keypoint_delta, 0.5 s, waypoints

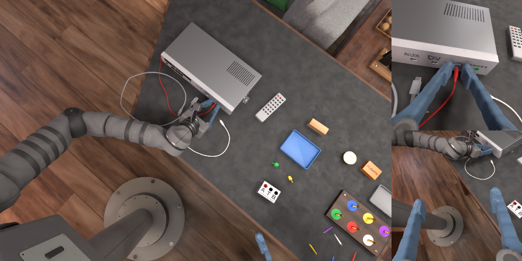R 99 613 -182, -40 66 64, 89 11 45, 124. L 75 906 267, 54 55 64, 76 0 -64, 17. Camera 947, 1 98 18, 100 -1 0

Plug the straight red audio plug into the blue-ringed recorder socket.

R500500500 L495504497488498510514498488
